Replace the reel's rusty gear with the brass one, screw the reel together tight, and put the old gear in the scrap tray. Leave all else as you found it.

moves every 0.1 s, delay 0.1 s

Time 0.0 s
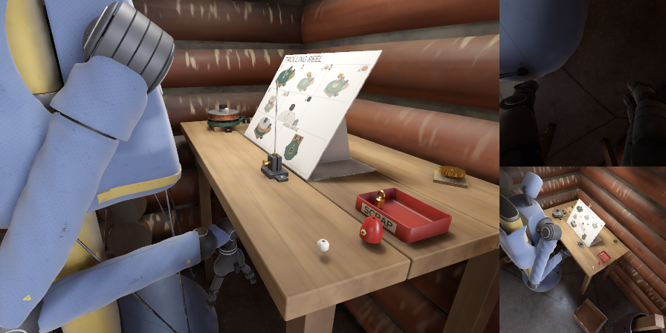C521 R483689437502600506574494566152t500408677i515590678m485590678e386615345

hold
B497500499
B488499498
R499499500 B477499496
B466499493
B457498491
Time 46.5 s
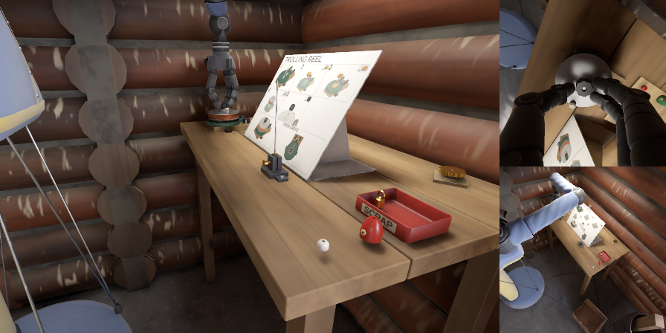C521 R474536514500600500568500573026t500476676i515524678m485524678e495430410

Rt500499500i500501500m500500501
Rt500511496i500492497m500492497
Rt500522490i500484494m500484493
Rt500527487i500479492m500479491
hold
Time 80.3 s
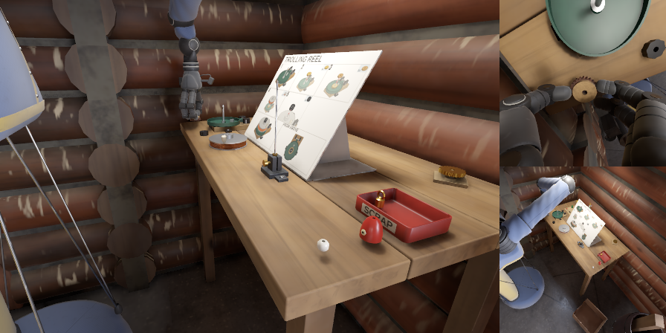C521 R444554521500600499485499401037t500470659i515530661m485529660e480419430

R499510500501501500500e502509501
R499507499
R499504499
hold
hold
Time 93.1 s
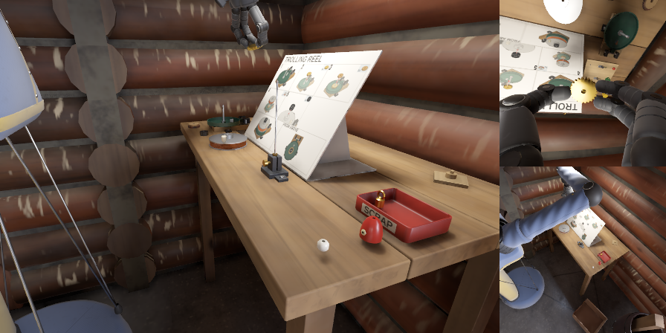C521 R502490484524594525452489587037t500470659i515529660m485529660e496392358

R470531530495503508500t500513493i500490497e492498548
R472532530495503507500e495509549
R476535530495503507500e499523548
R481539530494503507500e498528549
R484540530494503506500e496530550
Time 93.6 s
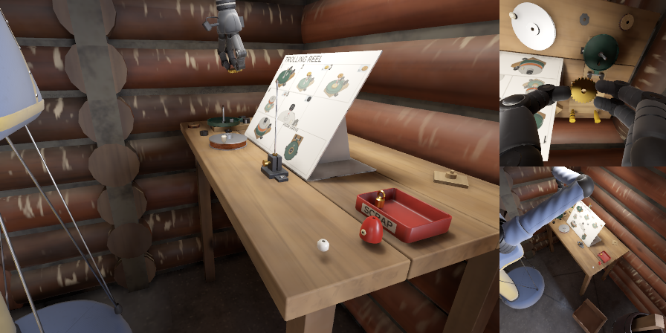C521 R486510502510599513459492591037t500470659i515529661m485530660e493399390

R487541529494503505500e494531549
R490540527494503505500e493531546
R493534523495502504500
R495525517496502503500
R497512509
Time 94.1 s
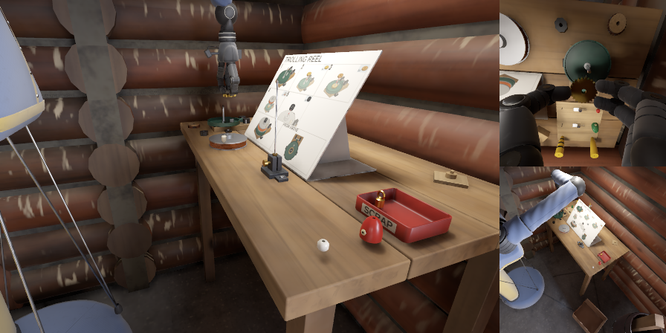C521 R481530514501600502464499593037t500470659i515529661m485530660e490411409

hold
hold
hold
hold
hold
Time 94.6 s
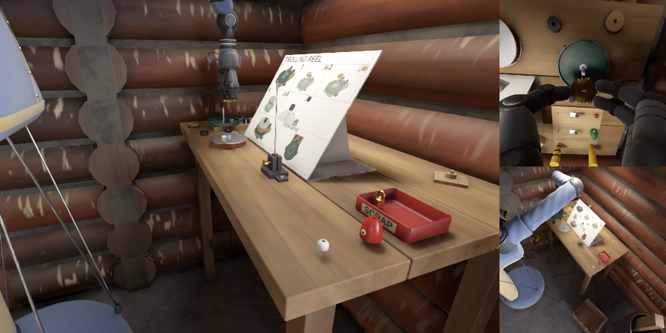C521 R480533517500600500465500594037t500470659i515529661m485530660e489414413

R500499501
R500499501
hold
hold
R491500497
R485502494499500500500
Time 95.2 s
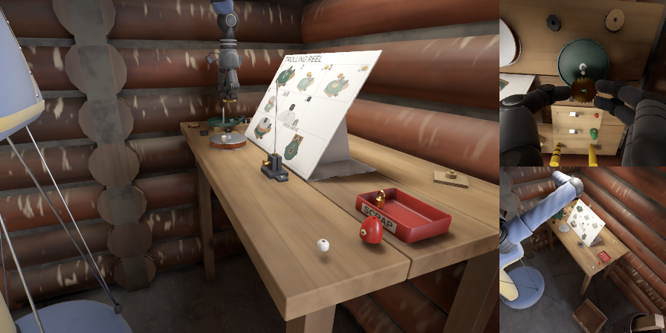C521 R479534516500600500465500594037t500470659i515529661m485530660e489414413

R484504493
R487505495499500501500
R493505497
R497504500
R498504501
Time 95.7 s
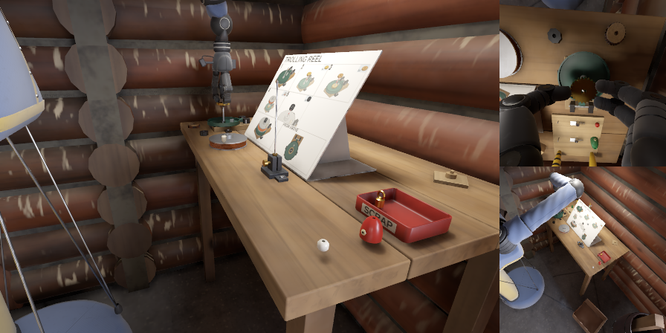C521 R475537514499600499465500594037t500470659i515529661m485530660e490416412

R498504500
R499502500
hold
hold
hold
R499509500e500506503
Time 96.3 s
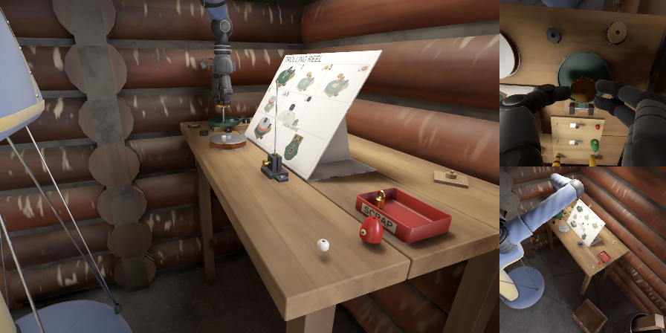C521 R475538514499600499465500594037t500470659i515529661m485530660e490417413

R499520500e501512505
R499526501
R499525501
R498519500
R498511500
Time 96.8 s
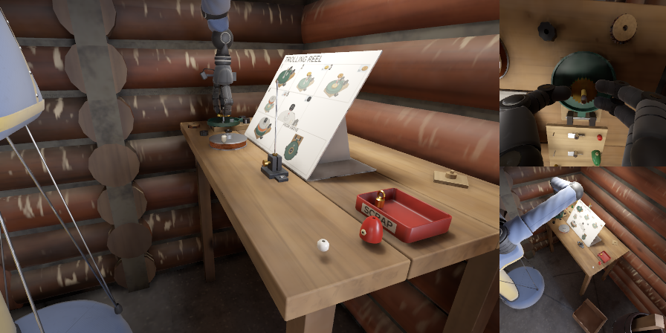C521 R475549514498600499465501594037t500470659i515529661m485530660e491423415

R498505500
hold
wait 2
Rt500507497i500495498m500494498
Rt500501500i500499500m500499500
Rt500498500i500502500m500502500
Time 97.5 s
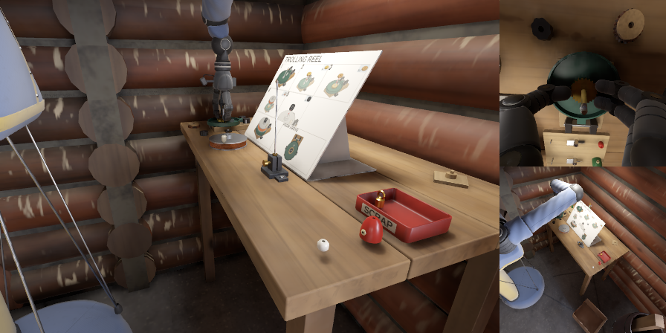C521 R475552514499600499465500594037t500470659i515529661m485530660e491426415

Rt500497500i500503500m500503500
Rt500496500i500504500m500504500
Rm500502500
hold
hold
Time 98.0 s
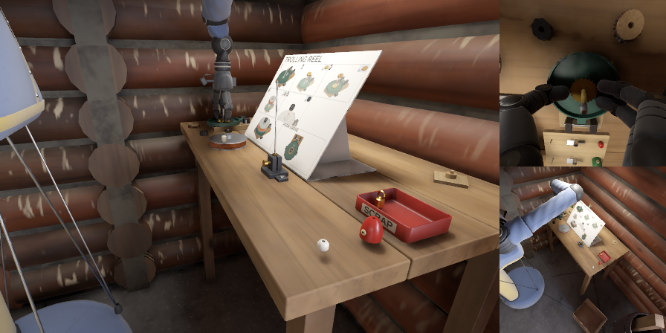C521 R475552514499600499465500594044t500466659i515533661m485533661e491426415

R499494501i500500499
R499485500
R499477500
R499474500e497484498
R499473501
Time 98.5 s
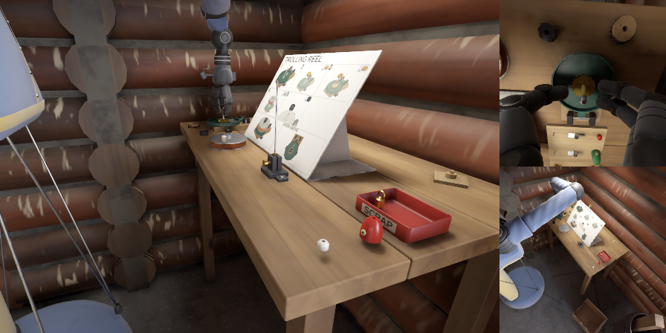C521 R475544514499600499465500594045t500466659i515533660m485533661e491420414

R499473501
R497476503500494500500
R493480507500483500500
R488485511500474500500e487483512
R486491513500470500500e486485515
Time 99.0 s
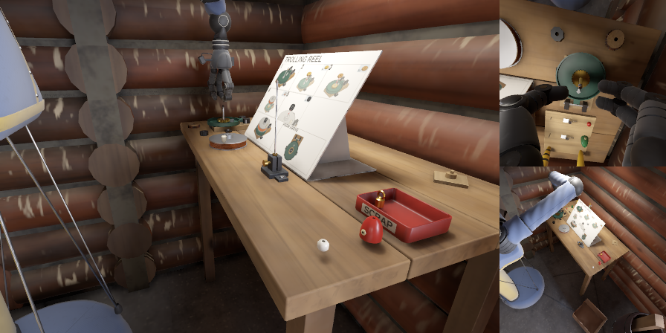C521 R473533516499600499450500587045t500466659i515533660m485533661e489413414

R485497512500468500500e487489515
R485498511501467500500e488490514
R483500509501466500500e488490513
R483501508501466500500e488490512
R482503507501467500500e488492513
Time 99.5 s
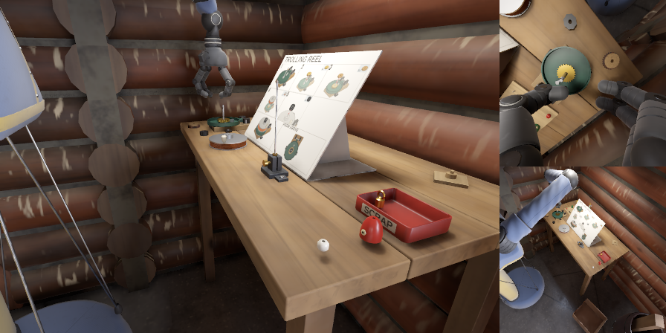C521 R465532522499600500409499542045t500466659i515533660m485533661e481405421

R482504505501467500500
R482505504501467500500
R482507502500467500500
R483509501500467500500e488493511
R484510500501467500500
